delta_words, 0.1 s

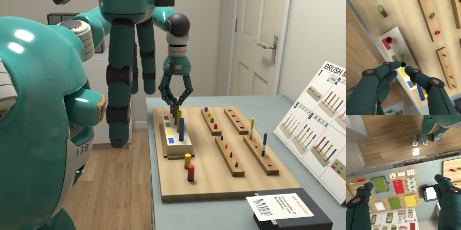R -43 120 336, 0 100 0, 4 0 100, 126, tips 0 -75 146, 12 74 147, -12 74 147. L 16 342 979, 0 100 0, 91 0 -42, 11, tips 0 11 145, 12 -13 146, -12 -20 146. Base. Camera 493, 1 37 93, 100 -1 0

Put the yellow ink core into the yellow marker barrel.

L up 8 open 7t500506500i500497500m500502500 B500500500
